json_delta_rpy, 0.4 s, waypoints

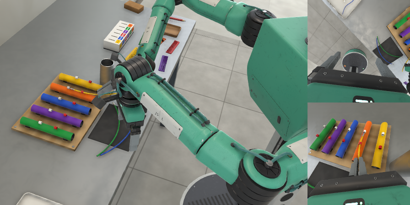R 620 -359 61, 73 -14 -67, -20 -98 -1, 4. L 633 23 250, 0 0 -100, 0 -100 0, 110. Camera 866 660 994, -31 -67 -68, -94 32 12

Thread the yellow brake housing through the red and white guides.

{"right": {"position": {"x": 7.0, "y": -2.6, "z": -0.1}, "rotation": {"roll": 0.2, "pitch": 0.6, "yaw": -1.4}, "grip": 0.00}, "left": {"position": {"x": 0.1, "y": 0.2, "z": -0.1}, "rotation": {"roll": 0.0, "pitch": -0.1, "yaw": 0.0}}}
